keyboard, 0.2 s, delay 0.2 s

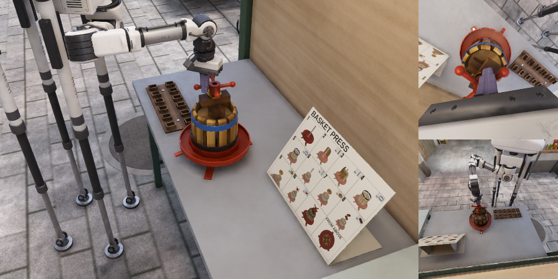R -21 749 1167, 0 100 0, -93 0 37, 0. Base. Camera 1798, -1 64 77, 100 1 0

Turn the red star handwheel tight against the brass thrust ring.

> d21 f1 w22
